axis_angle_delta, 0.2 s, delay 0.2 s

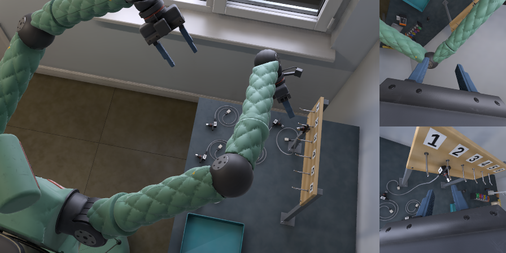R 682 -743 415, -37 -66 -65, -72 -24 65, 39. L 513 -386 827, -30 -70 -64, 66 -64 39, 60. Camera -70 -592 1791, 38 11 -92, 35 -94 3

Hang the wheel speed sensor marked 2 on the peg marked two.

right position: 0.2 7.6 2.3; rotation: 0.55 0.84 0.05 0.3; gripper: 6.9
left position: -0.1 0.1 0.0; rotation: -0.88 -0.23 -0.41 0.1
